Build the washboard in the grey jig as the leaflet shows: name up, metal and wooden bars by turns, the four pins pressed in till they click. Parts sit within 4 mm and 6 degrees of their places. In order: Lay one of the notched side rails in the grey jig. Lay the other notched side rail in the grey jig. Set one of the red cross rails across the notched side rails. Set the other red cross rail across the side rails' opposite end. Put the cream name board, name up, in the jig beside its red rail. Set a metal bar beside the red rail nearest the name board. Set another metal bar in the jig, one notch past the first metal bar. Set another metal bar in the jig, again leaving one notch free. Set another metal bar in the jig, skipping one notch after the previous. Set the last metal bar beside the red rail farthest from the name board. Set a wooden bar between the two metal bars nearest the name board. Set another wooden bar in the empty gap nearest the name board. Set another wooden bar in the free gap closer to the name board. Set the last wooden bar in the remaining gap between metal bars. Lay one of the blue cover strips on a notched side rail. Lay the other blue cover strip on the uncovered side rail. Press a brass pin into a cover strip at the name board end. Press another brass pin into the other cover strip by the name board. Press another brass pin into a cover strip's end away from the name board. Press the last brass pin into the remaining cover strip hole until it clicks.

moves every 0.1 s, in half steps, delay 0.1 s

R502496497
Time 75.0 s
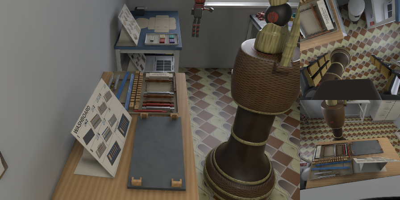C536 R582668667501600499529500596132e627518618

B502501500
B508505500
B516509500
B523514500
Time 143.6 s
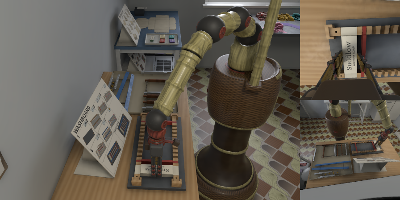C536 R506729428501600501506499600049e561593489

R504498501499500502514
R504498501499500502504
hold
hold
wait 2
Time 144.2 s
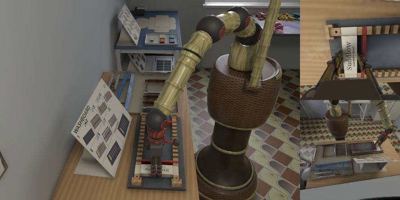C536 R506729428501600501506499600051e561593489

hold
hold
hold
hold
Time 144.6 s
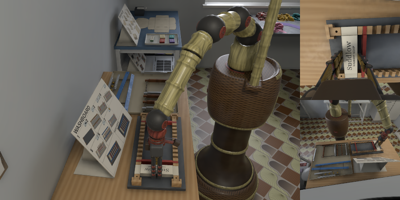C536 R506729427501600501506499600053e561592489

R502496501
hold
hold
R503494502
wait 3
R502474504
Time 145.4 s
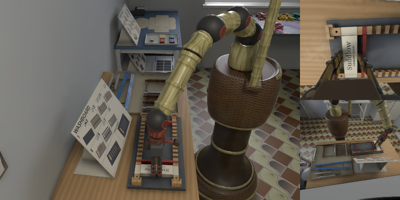C536 R506729428501600501506499600053e561592489

R503452509500500500467
R504438537
R507446572
R508462607
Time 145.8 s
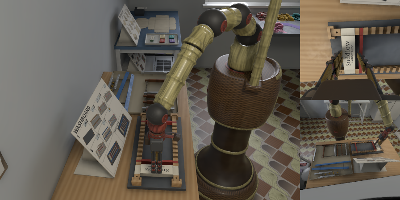C536 R506721431501600501506499600053e562585492

R509478627
R510492636
R508496638
R510498639
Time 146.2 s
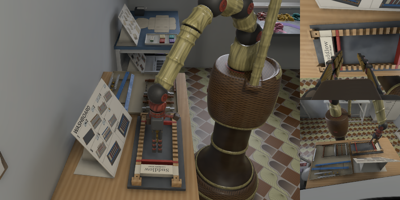C536 R507716456501600499506500600053e562570505

R510498639
R510498639
R510498639
R510496639
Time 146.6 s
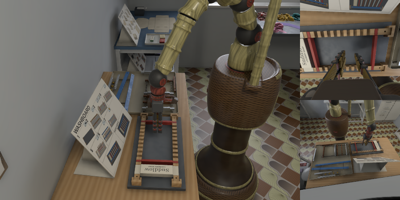C536 R509716485501600499506501600029e561562520

R508496638502498501500
R507498640
R510500639
R509506634
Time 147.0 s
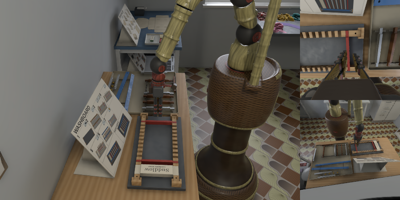C536 R510716515500600499505501600020e561556537

R508516624
R508532599
R504542570
R502544537
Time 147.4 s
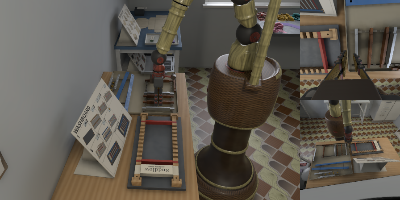C536 R512720540501600499505501600020e558556551

R500536514
R502518504
hold
hold
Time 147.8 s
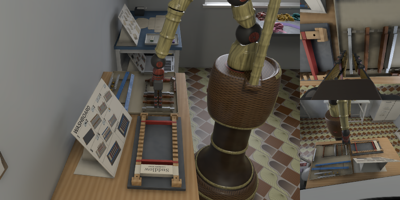C536 R512728545501600500505500600020e553562553

hold
R501506503
R498514503
R501518503
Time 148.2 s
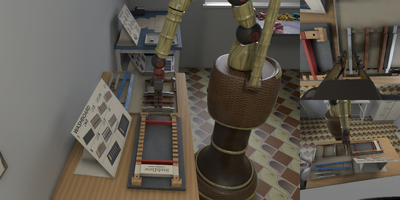C536 R512728546501600500505500600020e553562553

R502516501502500501500
R503512502
R502506501
hold
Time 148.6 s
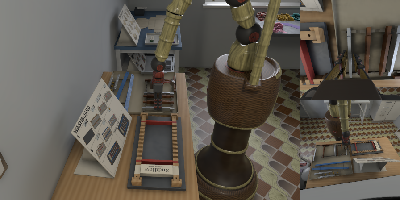C536 R512733546500600501505499600020e551565552

hold
R502496501500500500479
hold
hold
hold
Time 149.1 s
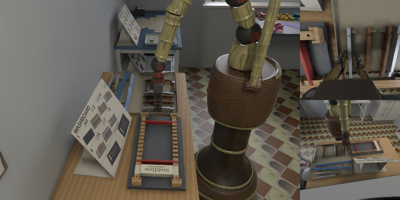C536 R511733546500600501505499600020e550566552

hold
hold
hold
hold
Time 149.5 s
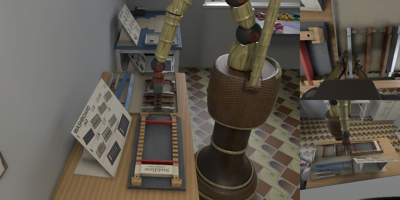C536 R511733546501600501505499600012e550566552

R504474501
R503448499
R502422489
R503416473
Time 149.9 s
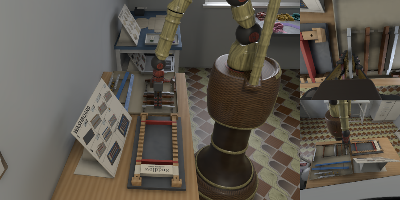C536 R511728546500600501505499600012e553562552

R498430431
R494454390
R495480364
R494492359
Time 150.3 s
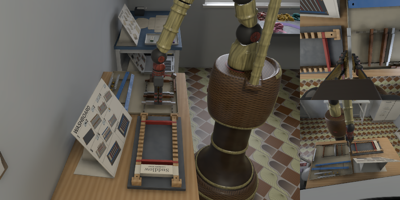C536 R511714532500600501505499600012e561553545

R494496361
R496494362496500499500
R496494362
R496496362
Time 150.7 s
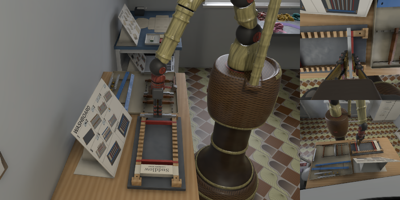C536 R509714502501600502505498600012e562557529

R495496360497502501500
R494498361
R494500366
R495506374
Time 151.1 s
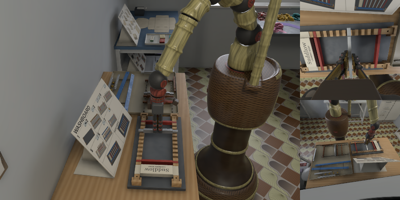C536 R508714472501600502506498600012e563564514

R497518397
R499528422
R498534456
R500530483
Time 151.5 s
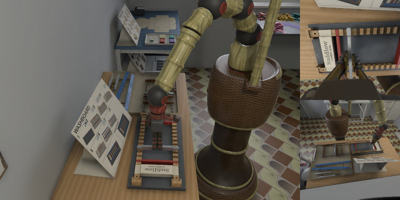C536 R507718450501600502506498600012e562575501

R502516497
hold
R502494501
hold
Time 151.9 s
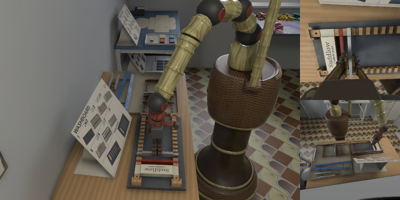C536 R507723447501600501506499600012e562579499

R502498501
hold
hold
R502496501
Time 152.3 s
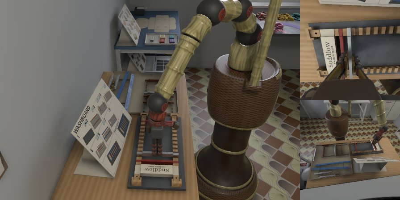C536 R507723447501600501506499600012e561579499

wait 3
R502500501
R503504502
R503508502
R502510501
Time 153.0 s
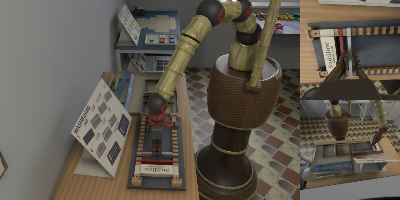C536 R507724447501600501506499600012e561580499

R502512501
R503512502
R503512502
R503506502
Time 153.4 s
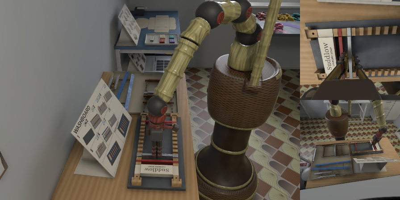C536 R507727447501600501506499600012e560582498

R502498501
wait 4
R504494501
hold
hold
hold
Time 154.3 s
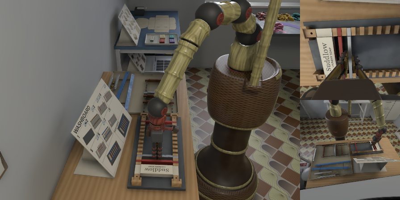C536 R507729447501600501506499600012e560583498

R502496501500500500514
R502496501500500500505
hold
hold
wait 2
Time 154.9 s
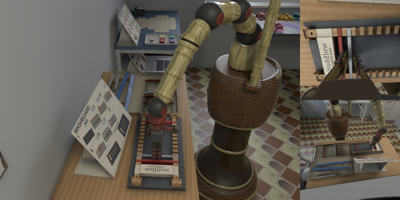C536 R507728447501600501506499600022e560583498

hold
R503496502
hold
hold
hold
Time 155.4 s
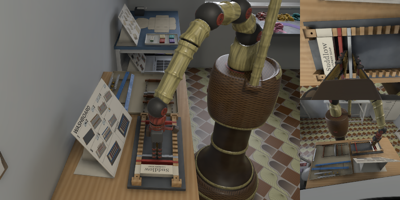C536 R507728447501600501506499600017e560583498

R503474502
R504454508
R505442532
R507448565
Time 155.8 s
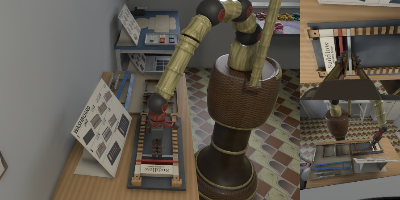C536 R507723448500600501506499600017e561579499

R505462597
R507478618
R510490629
R508494631
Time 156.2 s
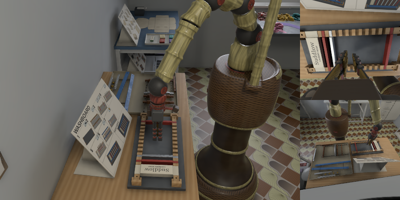C536 R508716470500600500506500600017e562567511

R510498632
R510498632
R510498632
R509498634
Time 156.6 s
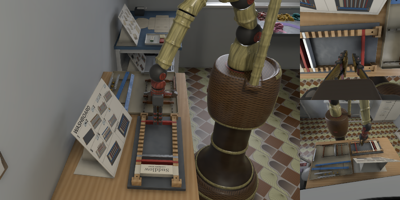C536 R510716498501600500506500600017e562560525

R509498634502498501500
R509498634
R509496634
R510498632
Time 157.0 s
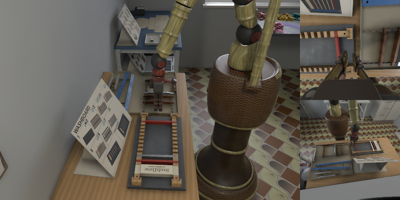C536 R511716526500600499505501600017e561555541

R510498632
R509498634
R506496634
R510500632
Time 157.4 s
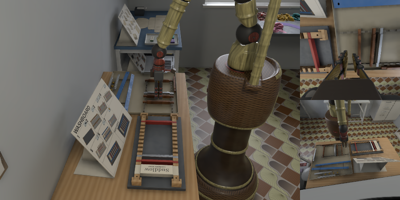C536 R512716554500600499505501600017e561553557

R509508627
R508518614
R505532590
R504544563
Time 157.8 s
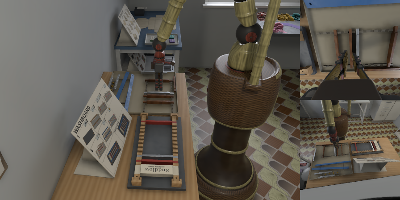C536 R514719579500600499505501600017e560554573

R502542533
R501532513
R501516503
hold
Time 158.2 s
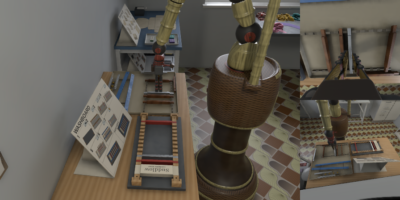C536 R514728585501600500505500600017e555561578

R502496501
hold
R502500501
R499506502
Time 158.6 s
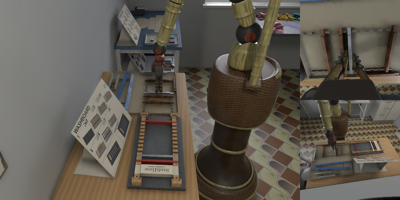C536 R514728585500600500505500600017e555561578

R499512502
R501516503
R503518502
R504514501
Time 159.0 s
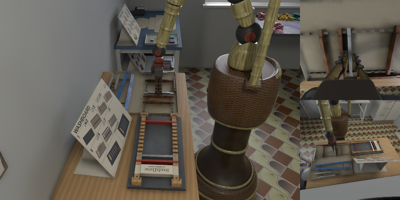C536 R514731585501600500505500600017e553564579

R502506501
R502500501
hold
R504498501500500500483
hold
